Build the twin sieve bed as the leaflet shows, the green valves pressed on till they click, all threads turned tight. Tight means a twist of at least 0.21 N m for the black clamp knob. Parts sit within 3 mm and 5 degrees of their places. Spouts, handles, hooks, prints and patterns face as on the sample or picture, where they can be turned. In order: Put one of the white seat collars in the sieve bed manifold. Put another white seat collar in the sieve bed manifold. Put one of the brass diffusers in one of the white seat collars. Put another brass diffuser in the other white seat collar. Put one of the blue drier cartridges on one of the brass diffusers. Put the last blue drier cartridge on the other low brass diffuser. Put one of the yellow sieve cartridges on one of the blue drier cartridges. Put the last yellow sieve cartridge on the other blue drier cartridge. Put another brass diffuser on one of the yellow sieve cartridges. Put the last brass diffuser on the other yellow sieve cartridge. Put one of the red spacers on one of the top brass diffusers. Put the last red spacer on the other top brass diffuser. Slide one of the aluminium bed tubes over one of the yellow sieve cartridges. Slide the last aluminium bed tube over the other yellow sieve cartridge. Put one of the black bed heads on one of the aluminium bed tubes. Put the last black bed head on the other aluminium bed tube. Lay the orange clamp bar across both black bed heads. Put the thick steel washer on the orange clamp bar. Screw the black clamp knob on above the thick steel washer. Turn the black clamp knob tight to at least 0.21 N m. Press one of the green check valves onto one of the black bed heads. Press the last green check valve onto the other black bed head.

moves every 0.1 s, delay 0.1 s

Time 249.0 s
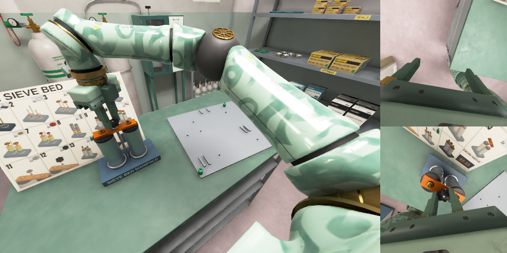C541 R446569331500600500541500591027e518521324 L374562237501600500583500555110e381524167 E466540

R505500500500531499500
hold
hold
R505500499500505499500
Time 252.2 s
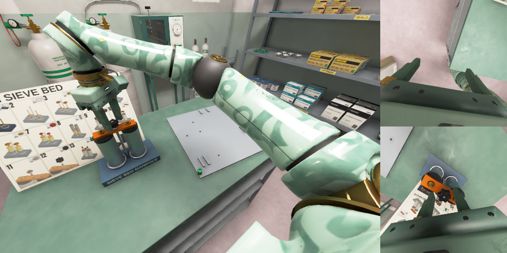C541 R447570331501600500483500401044e516532326 L373563237501600500583500555110e381524167 E466540

R502488500500500500493
R509489498500498499500
R518494497500495499500
R531501495500492498500
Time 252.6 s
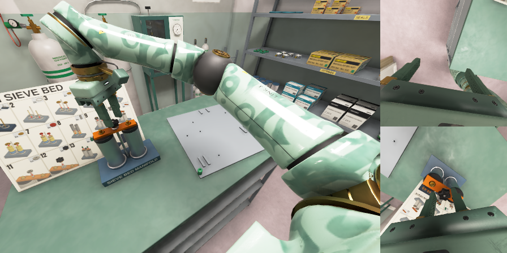C541 R450566330502600500486500401037e519529327 L373563237501600500583500555110e381524168 E466540

R542508494500489497500
R549514493500487496500
R551517492500487496500
R550519491500486495500e539513512
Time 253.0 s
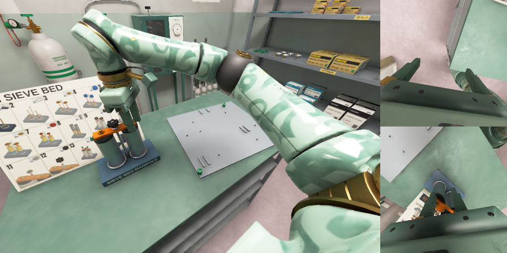C541 R469571327506600501503501400037e535532333 L373563237501600500583500555110e381524167 E466540

R549521491500486495500
R548524491500486495500
R548527491500486495500
R545529491500485495500
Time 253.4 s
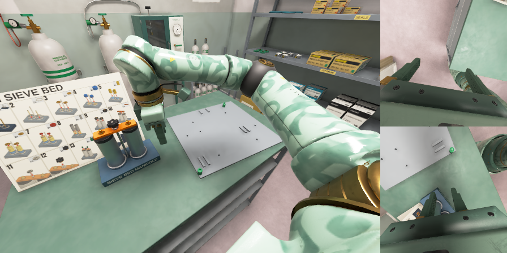C541 R488581323512599503523500403037e551538336 L373563237501600500583500555110e381524167 E466540

R543531491501485495500
R541534491501486496500
R539534491501487496500
R533532492501488496500
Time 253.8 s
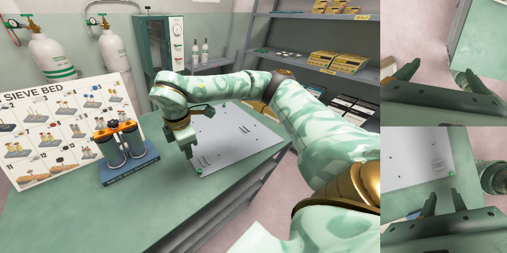C541 R506595319516598507543500410037e565544336 L373563237501600500583500555110e381524167 E466540

R526528493501489497500
R518520495501492498500
R512512496501496499500
R506505498
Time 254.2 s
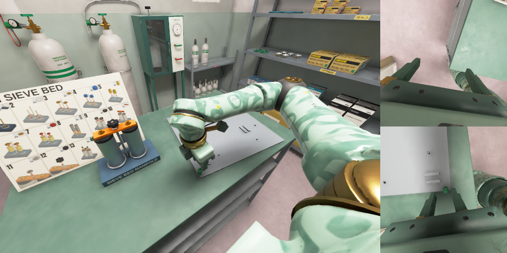C541 R514604316518598511553500415037e572548334 L373563237501600500583500555110e381524167 E466540

hold
hold
R500505500
R500512500
R500519500
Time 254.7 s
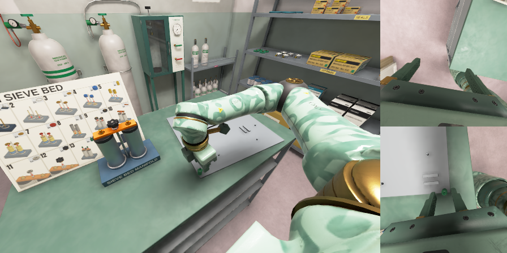C541 R514606316518598511553499415037e572549334 L373563237500600500583500555110e381524168 E466540

R500522500
R500518500500499500500
R500511499
R500505499500500500500
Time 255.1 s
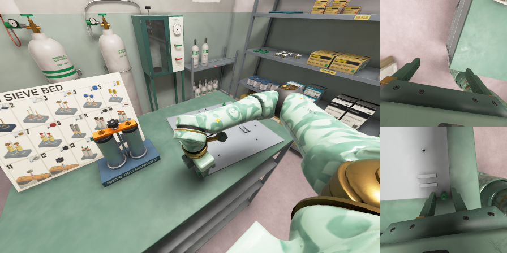C541 R514614316518598511554499416037e572553334 L373563237500600500583500555110e381524167 E466540

hold
hold
R501499500500500500463
hold
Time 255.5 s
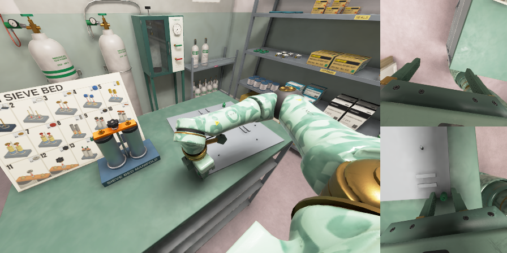C541 R514614316518598510554499416037e572554334 L373563237500600500583500555110e381524167 E466540

hold
hold
hold
hold
R500492500
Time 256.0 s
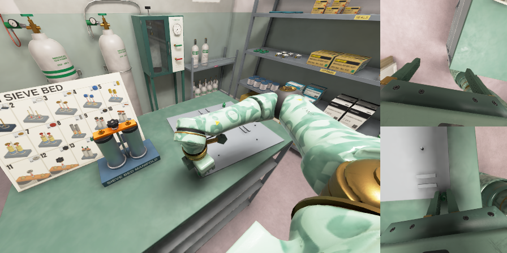C541 R514614316518598510554499416016e572554334 L373563237500600500583500555110e381524168 E466540

R497483500
R488474499500499500500
R476469499500498500500
R465465499500497500500
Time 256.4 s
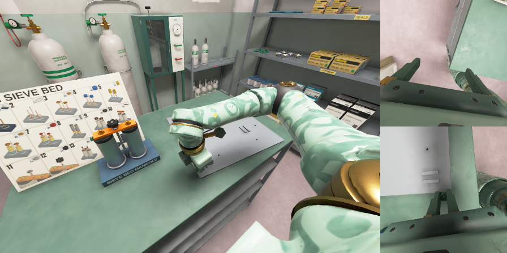C541 R509605316518598511555499416016e567549335 L373563237500600500583500555110e381524168 E466540

R459464499500497500500
R456464499500496500500
R455464498500496500500
R455463498500496501500
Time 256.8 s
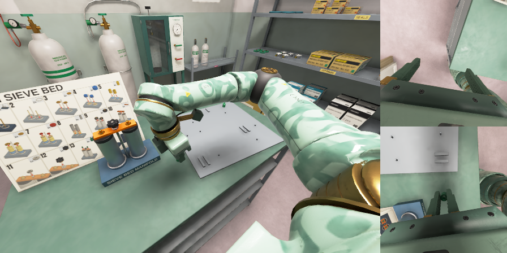C541 R491590317518598512559499419016e548539336 L373563237500600499583500555110e381524168 E466540

R455463499500496501500
R455464500500496501500
R455466501501497500500
R453468502501497500500
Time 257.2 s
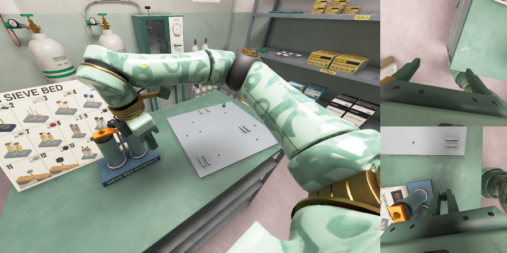C541 R472575317518598513563499422016e531527331 L373563237500600499583500555110e381524168 E466540

R452470504500496501500
R450475509500496501500
R450482513501496501500
R452491516501496501500
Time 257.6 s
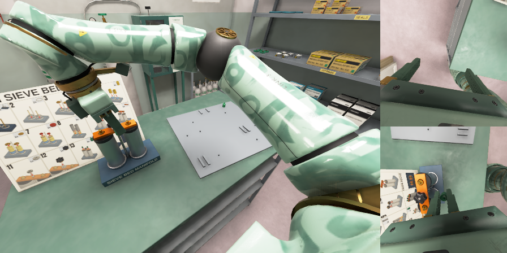C541 R451564321517598513567498426016e513519321 L373563237500600499583500555110e381524168 E466540

R459499517501496501500
R473506513
R486510508
R495507504
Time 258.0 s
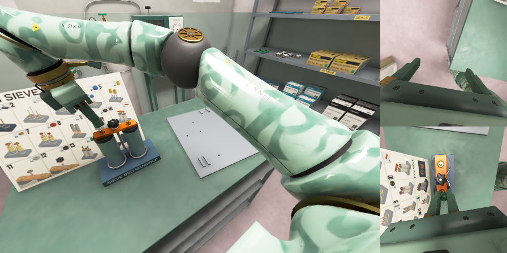C541 R439566326516598514570499428016e502520312 L373563237500600500583500555110e381524168 E466540

R499503502
hold
hold
R501504500
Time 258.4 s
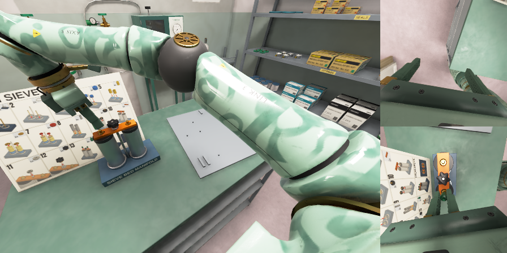C541 R438566327516598514570499428016e501521312 L373563237500600500583500555110e381524168 E466540

R501508500
R500510500
R500510500
R501510500500499501500
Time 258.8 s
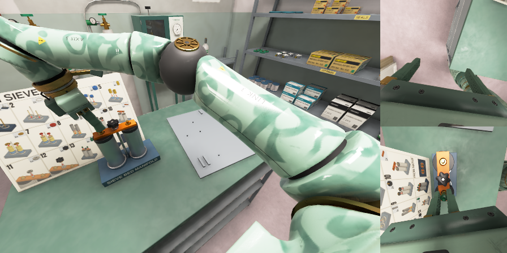C541 R438569327516598515569500428016e501522313 L373563237500600500583500555110e381524168 E466540

R501514500
R500514500499500500500
R500513500
R500513500
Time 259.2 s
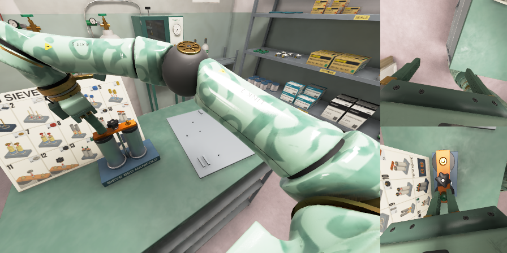C541 R438572327515598515570500428016e501524314 L373563238500600500583500555110e380524168 E466540

hold
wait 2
R500508500
R500505500
R500502500
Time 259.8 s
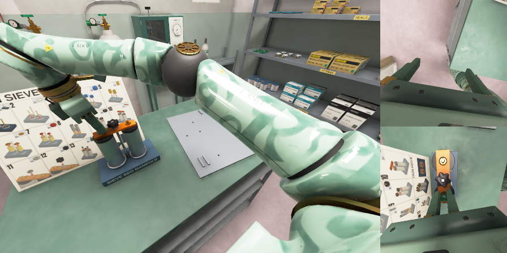C541 R438572327515598515570500428016e502524314 L373563237500600500583500555110e380524168 E466540

R500499499
hold
hold
hold
R500499499500500500511
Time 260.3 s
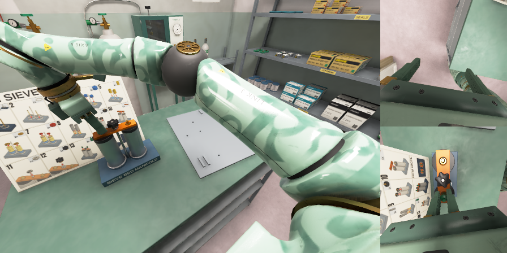C541 R439572327515598514570500428016e502524314 L373563237500600500583500555110e381524167 E466540

hold
hold
R501499500
R501496501
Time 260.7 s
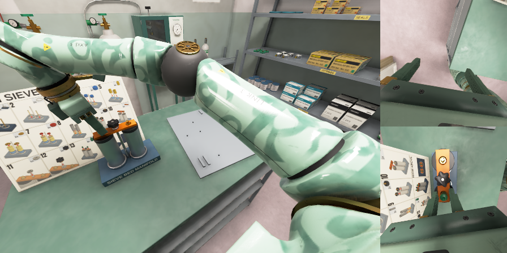C541 R438572327515598514570500428027e502524313 L373563237500600500583500555110e381524168 E466540

R501489500
R503482502
R507477505500499500500
R515481514501497499510
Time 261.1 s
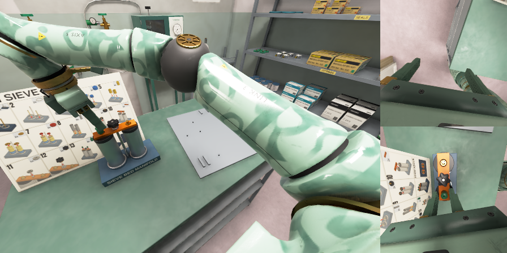C541 R440565328515598514570499429027e503520313 L373563237501600500583500555110e381524168 E466540

R526491524502495498500
R535501532502493498500
R540505536502492498500
R541507537503492498500
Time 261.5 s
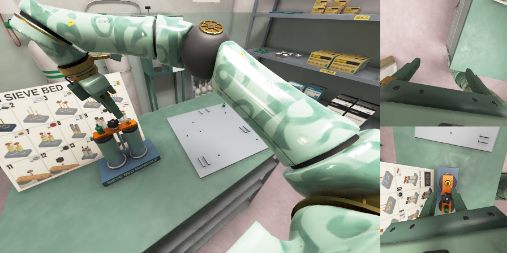C541 R453564339516597518577499436037e515517321 L373563237501600500583500555110e381524167 E466540

R541508537503492497500e538505523
R540509536503492497500
R541510537503492498500
R541510537503492498500
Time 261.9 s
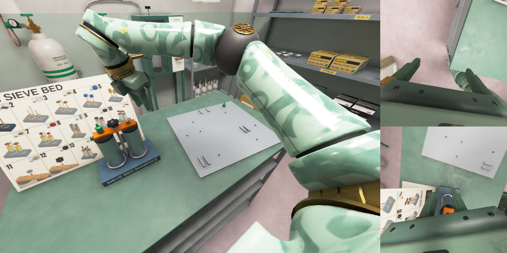C541 R470568354517596524584499445037e532519329 L373563237501600500583500555110e381524167 E466540

R541511536503492498500
R540512535503492498500
R540514535504492498500
R540515535504492498500
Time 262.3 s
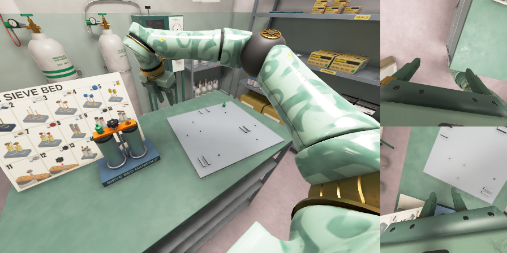C541 R487573369516594531590499456037e548522333 L373563237501600500583500555110e381524167 E466540

R540516535503492498500
R540516535503492499500
R540516535504492499500
R540516534504492499500
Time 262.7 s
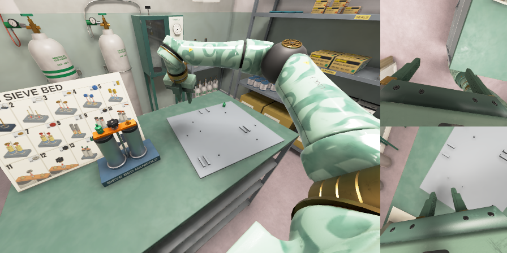C541 R504580383514592536594499467037e563528334 L373563237501600500583500555110e381524167 E466540

R539517534504492499500
R539516535504492499500
R539517534504492499500
R539516534504492499500
